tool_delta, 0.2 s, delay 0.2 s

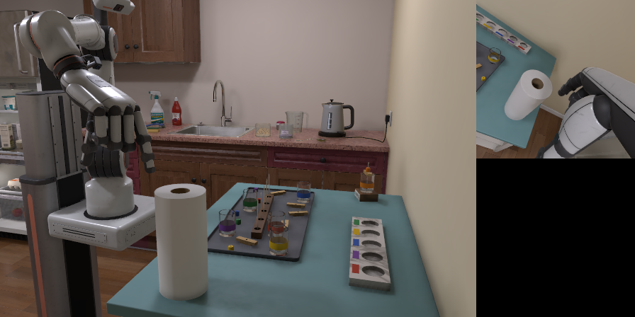R -253 188 805, 0 100 0, 92 0 -40, 100, tips 21 -16 175, 22 148 176, 9 62 106, -14 57 94, -30 56 85. Base. Camera 486, 0 22 98, 100 0 0

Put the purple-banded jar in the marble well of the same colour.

R572517504500500487472t500518501i500476502m500500500r500500500l500500500 B500500500
